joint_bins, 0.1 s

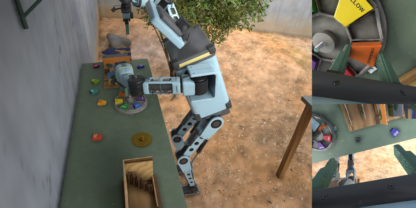R joints 10 134 32 96 135 -97 27, 406 -360 405, 0 0 -100, 0 -100 0, 110. L joints 107 -7 -96 71 -93 83 -69, 465 -114 47, -1 0 -100, 54 -84 0, 49. Torso joints 446. Base. Camera 400 1376 1071, -8 -79 -61, -99 11 -1

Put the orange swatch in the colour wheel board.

128 128 128 128 128 128 128 255 127 128 127 128 127 127 128 87 128 128 128 128
